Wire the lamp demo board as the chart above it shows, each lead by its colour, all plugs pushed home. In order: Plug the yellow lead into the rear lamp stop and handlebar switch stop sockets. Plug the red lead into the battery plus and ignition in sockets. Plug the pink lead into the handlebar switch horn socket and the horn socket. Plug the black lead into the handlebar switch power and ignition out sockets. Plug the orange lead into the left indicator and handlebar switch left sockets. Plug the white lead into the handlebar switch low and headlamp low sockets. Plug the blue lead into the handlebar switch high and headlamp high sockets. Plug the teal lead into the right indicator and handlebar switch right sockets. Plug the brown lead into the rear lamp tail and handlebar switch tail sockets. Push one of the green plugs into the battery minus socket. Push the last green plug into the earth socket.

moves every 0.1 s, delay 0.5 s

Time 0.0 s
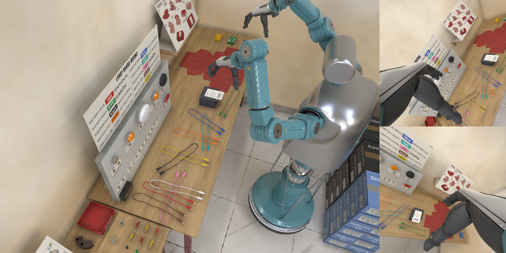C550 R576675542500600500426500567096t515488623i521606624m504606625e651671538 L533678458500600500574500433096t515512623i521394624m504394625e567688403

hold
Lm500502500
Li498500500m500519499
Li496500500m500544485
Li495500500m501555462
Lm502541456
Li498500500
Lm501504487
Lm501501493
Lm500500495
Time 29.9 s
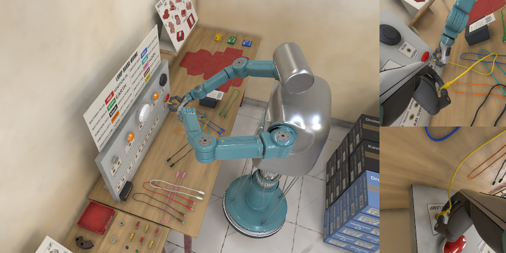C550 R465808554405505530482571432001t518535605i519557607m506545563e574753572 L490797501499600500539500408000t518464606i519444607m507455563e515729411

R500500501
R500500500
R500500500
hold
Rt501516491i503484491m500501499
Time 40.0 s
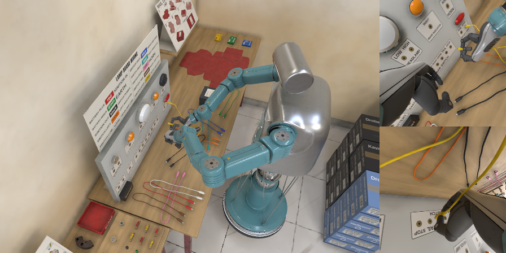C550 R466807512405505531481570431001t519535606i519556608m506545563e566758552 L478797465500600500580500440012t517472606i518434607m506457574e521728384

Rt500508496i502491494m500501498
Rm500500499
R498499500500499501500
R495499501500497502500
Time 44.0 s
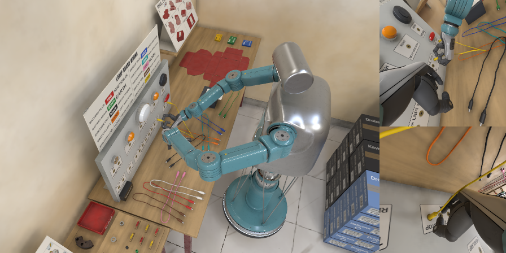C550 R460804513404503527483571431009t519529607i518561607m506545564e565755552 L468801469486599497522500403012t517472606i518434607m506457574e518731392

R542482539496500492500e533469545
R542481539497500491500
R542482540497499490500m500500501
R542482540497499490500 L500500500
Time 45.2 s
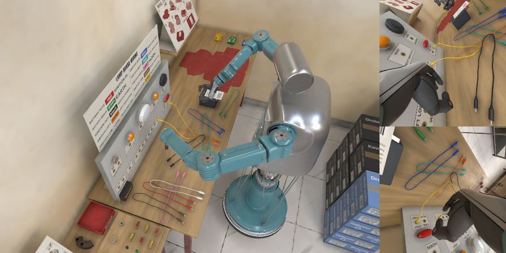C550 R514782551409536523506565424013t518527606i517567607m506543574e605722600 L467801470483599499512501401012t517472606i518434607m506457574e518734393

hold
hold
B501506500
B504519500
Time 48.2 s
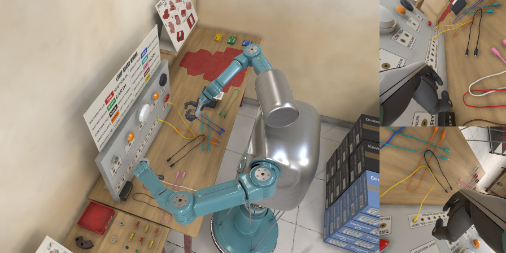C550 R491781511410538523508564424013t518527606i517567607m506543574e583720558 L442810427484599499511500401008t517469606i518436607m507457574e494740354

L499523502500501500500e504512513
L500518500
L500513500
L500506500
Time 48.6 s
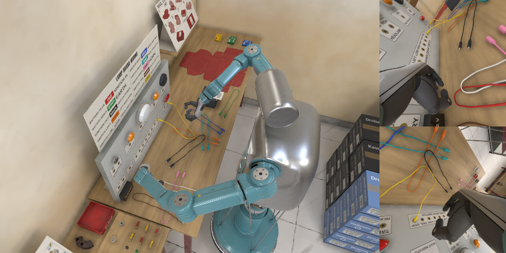C550 R491781511410538523508564424013t518527606i517567607m506543574e583720558 L441824428483599499509500400006t518468606i518438607m506457574e495750359

hold
Li500499501
hold
hold
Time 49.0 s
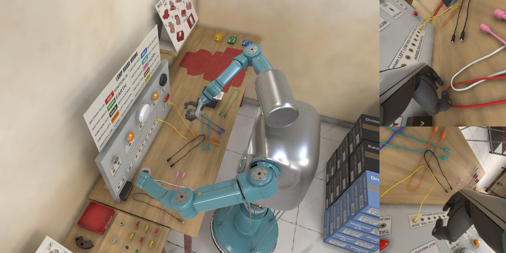C550 R491781511410538523508564424013t518527606i517567607m506543574e583720558 L441834429483599499508500400008t518470606i518437608m507457574e497754364

Lt500496500i500503501
Lt500495500i500504500
Li500504500
Li501505500
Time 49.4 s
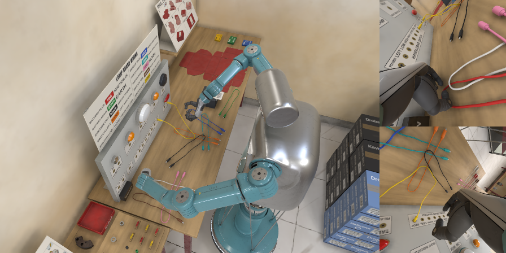C550 R491781511410538523508564424013t518527606i517567607m506543574e583720558 L441834429483599499508500400008t518470606i518437607m507457574e497755364

hold
Lt500499500i500504501
Lt500498500i500504500
Lt500498500i500504500
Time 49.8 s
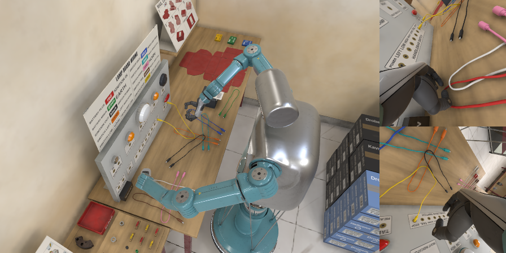C550 R491781511410538523508564424013t518527606i517567607m506543574e583720558 L441834429483598499508500400003t518466606i518440607m507457574e497755364

Lt500497500i501504500
Lt500497500
Lt500496500i500503500
Lt500496500i500504500
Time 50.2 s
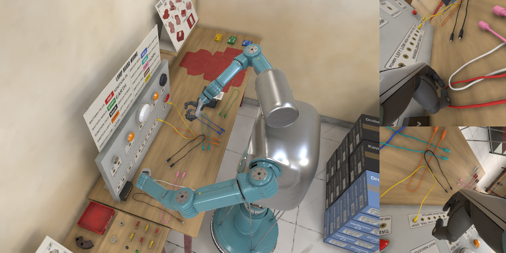C550 R491781511410538523508564424013t518527606i517567607m506543574e583720558 L441834429483599499508500400000t518464606i519444608m507457574e497755364

L500502499t500496500
Lt500499499i500501500
Lt501496498i501504498m500500498
Lt501493496i501506496m500500497
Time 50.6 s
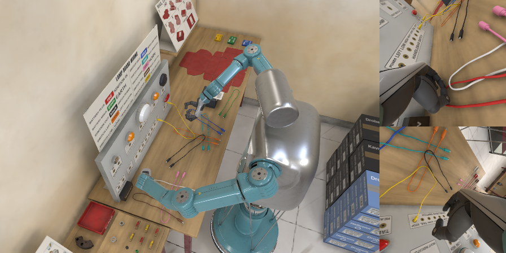C550 R491781511410538523508564424013t518527606i517567607m506543574e583720558 L441834429483599499508500400000t518461607i519448607m507457574e497755364

Lm500500497
Lm500500497
Lm500500497
L500498499m500500497
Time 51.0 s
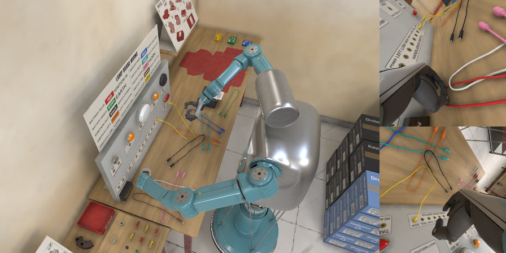C550 R491781511410538523508564424013t518527606i517567607m506543574e583720558 L441834429483599499508500400000t517461607i519448608m507457574e497754364

L500491499m500500497
L501480499m500500497
L505473498t501495497i501505497m500500497
L509467497t501496498i501503498m500500497
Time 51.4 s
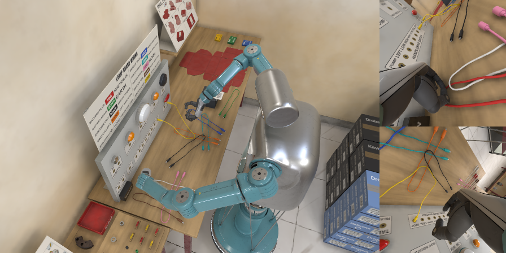C550 R491781511410538523508564424013t518527606i517567607m506543574e583720558 L441834429483598499508500400000t517461607i519448608m507457570e497755364

L512461495i501504498m500499498e496469475
L515457493t501495497
L518455492i501505497
L520454492t501494497m500499499
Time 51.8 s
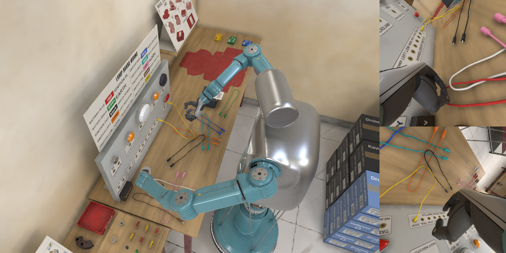C550 R491781511410538523508564424013t518527606i517567607m506543574e583720558 L442827428483598499508500400000t517461607i519448608m507456566e495749359

L520454492t501493496i501506496
L518453493e507472478
L516452493m500500499
L514451494
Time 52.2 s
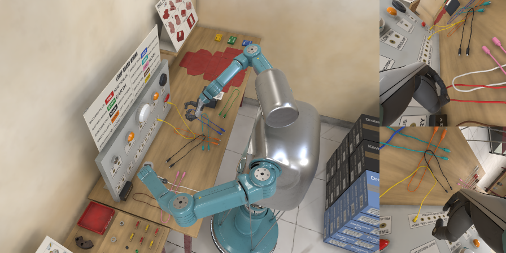C550 R491781511410538523508564424013t518527606i517567607m506543574e583720558 L448809426482598499508500400000t518461607i520448608m507456564e495736347

L512450495
L510449496
L509449497e505479494
L507449497e505477495
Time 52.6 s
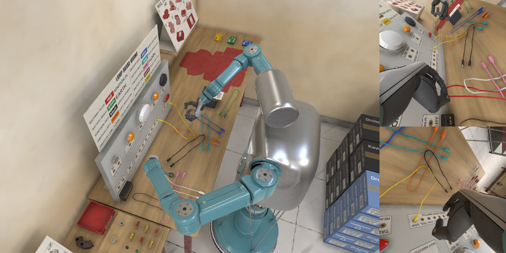C550 R491781511410538523508564424013t518527606i517567607m506543574e583720558 L456789422482598499508500400000t518461607i520448608m507455563e497725338

L506449498e504479499
L505450498e503482501
L505452498t500494497i500505497e503482502
L505457499e503482503
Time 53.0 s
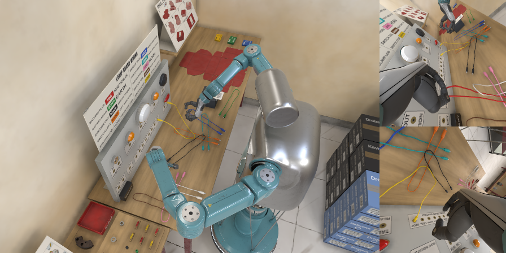C550 R491781511410538523508564424013t518527606i517567607m506543574e583720558 L460767420482598499508500400000t518461607i520448608m507455563e500716333

L504462499
L503469499t501493496i502506496
L503476499
L502485500i501506496
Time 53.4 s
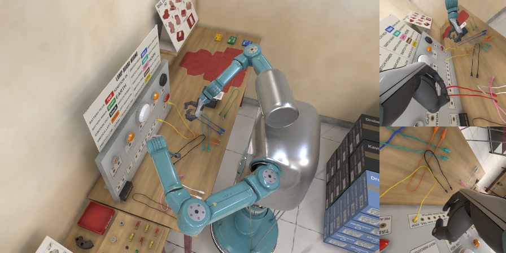C550 R491781511410538523508564424013t518527606i517567607m506543574e583721558 L463745419483598499508500400000t518461607i520448608m507455563e502708332

L500494500t499494496
Lt499496498i499504498
Li500503498m500501502
Lm500501503
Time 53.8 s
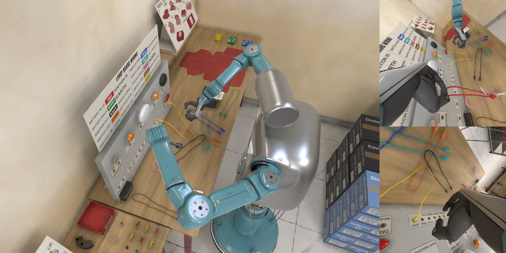C550 R491781511410538523508564424013t518527606i517567607m506543574e583720558 L465731419483598499508500400000t519460607i521448608m507455563e503702334

hold
Lm500500502
hold
hold
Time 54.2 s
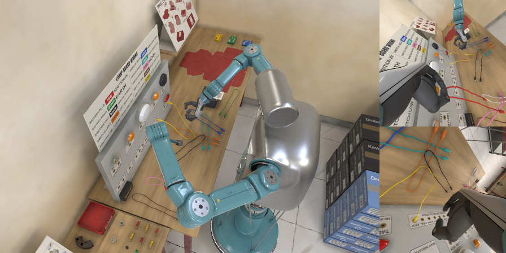C550 R491781511410538523508564424013t518527606i517567607m506543574e583720558 L465730419483598498508500400000t518461607i520448608m507455563e503702334

hold
hold
hold
hold
